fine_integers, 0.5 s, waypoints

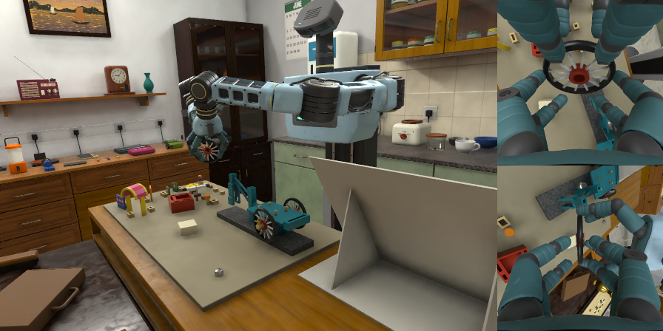R 455 -171 258, 22 64 -74, 31 67 67, 21, tips 18 -19 131, 19 19 131, -19 19 131, -19 -19 131. L 472 -118 219, -20 -37 -91, -93 36 6, 81, tips 18 47 131, 19 -50 131, -19 -26 130, -19 27 130. Base. Camera 979 729 404, -60 -77 -23, -78 62 -6
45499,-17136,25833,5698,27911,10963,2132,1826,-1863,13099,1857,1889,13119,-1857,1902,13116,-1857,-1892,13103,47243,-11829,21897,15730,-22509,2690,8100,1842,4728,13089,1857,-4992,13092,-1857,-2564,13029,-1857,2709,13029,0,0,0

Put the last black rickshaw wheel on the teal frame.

45674,-16442,25047,5692,27882,10961,1943,1826,-1615,13098,1857,1643,13117,-1857,1657,13114,-1857,-1647,13100,47214,-11839,21918,15728,-22509,2691,6601,1845,3460,13108,1857,-3026,13100,-1857,-2530,13022,-1857,2676,13023,-2,27,1
